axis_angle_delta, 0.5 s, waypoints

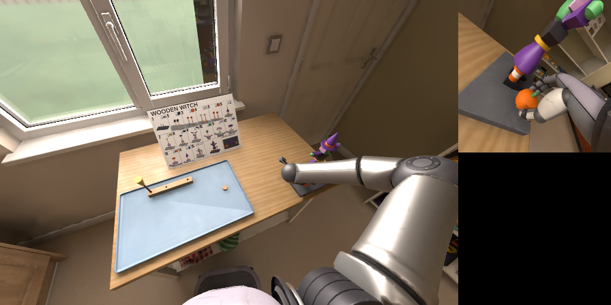R 436 -397 64, 15 -21 -97, 1 -98 22, 38, tips 12 12 104, 20 63 105, 5 62 105, -8 36 47. Base. Head -7 49. Camera 129 -12 659, 66 -8 -75, -13 -99 0

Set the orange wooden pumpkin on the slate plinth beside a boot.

position: 0.0 0.0 -1.7; rotation: 0.74 -0.66 0.14 0.1; gripper: 2.4; thumb: 0.0 1.2 -0.2; index: -0.1 -0.6 -0.1; middle: 0.0 -0.5 -0.1; ring: 0.0 0.0 0.0
base: 0.0 0.0 0.0
